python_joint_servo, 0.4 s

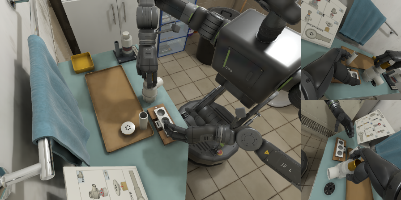R joints 131 66 -99 123 108 -60 -1, 442 -175 894, -1 0 -100, 53 85 0, 45, tips 8 17 124, 24 76 125, 6 78 125, -10 43 56, -22 42 51. L joints 81 58 -77 136 25 -32 132, 455 13 875, 0 -94 -34, -100 0 0, 85, tips 15 3 124, 21 -96 126, 4 -97 126, -13 -97 122, -28 -97 106. Torso joints 124. Base. Camera 714 182 1392, -35 -45 -82, -82 57 4
right.servo_j([2.284, 1.151, -1.723, 2.146, 1.881, -1.045, -0.013])
right.gripper.move(0.045)
right.move_thumb(0.008, 0.017, 0.124)
right.move_index(0.024, 0.076, 0.125)
right.move_middle(0.006, 0.078, 0.125)
right.move_ring(-0.010, 0.043, 0.056)
right.move_little(-0.022, 0.042, 0.051)
left.servo_j([1.417, 1.010, -1.340, 2.380, 0.429, -0.557, 2.297])
left.gripper.move(0.085)
left.move_thumb(0.015, 0.003, 0.124)
left.move_index(0.021, -0.096, 0.126)
left.move_middle(0.004, -0.097, 0.126)
left.move_ring(-0.013, -0.097, 0.122)
left.move_little(-0.028, -0.097, 0.106)
torso.move(0.124)
base.move(0.000, 0.000, 0.000)

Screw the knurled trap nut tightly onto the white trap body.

right.servo_j([2.413, 1.052, -1.808, 2.360, 1.390, -1.256, 1.143])
right.gripper.move(0.030)
right.move_thumb(0.017, 0.057, 0.111)
right.move_index(0.022, 0.056, 0.121)
right.move_middle(0.005, 0.057, 0.119)
left.servo_j([1.422, 1.010, -1.340, 2.381, 0.434, -0.560, 2.297])
left.move_thumb(0.016, 0.004, 0.124)
left.move_index(0.021, -0.097, 0.126)
left.move_ring(-0.012, -0.097, 0.122)
left.move_little(-0.027, -0.097, 0.106)
torso.move(0.123)
